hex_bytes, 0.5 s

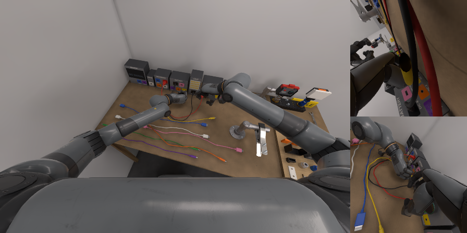R 164 519 432, -6 100 2, -70 -6 71, 19, tips 17 22 108, 26 71 109, 6 44 75, -13 40 67. L 48 577 547, 25 24 94, -95 -13 29, 0, tips 24 -46 121, 25 -63 123, 6 -35 76, -12 -33 68. Base. Head 0 58. Camera 1441, 0 85 53, 100 0 0

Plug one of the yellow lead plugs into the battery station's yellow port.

800800800800800800CE68008008008008008008008008008008008007DD814899800800800FF18289238A68008008008008008008008008007FE800802800800
